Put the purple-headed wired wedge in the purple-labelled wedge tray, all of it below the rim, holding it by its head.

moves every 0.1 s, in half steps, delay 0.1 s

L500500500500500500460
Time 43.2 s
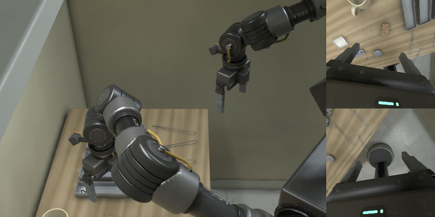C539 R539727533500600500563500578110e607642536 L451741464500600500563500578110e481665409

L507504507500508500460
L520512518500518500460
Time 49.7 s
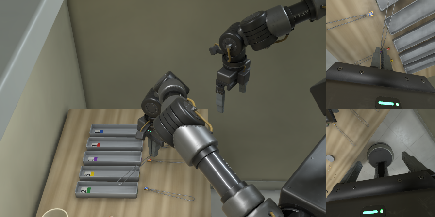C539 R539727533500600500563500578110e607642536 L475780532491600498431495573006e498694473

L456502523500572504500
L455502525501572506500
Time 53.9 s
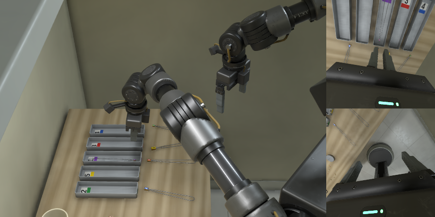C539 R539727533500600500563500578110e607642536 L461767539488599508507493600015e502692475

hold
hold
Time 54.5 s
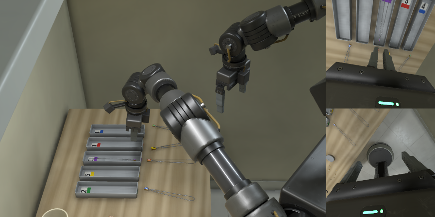C539 R539727533500600500563500578110e607642536 L461768539488599508507493600015e502692475

hold
hold
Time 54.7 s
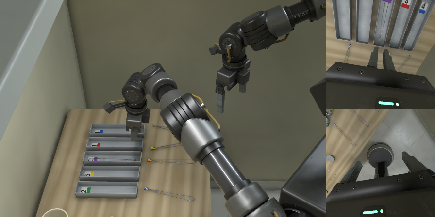C539 R539727533500600500563500578110e607642536 L461768539488599508507493600015e502692475

done
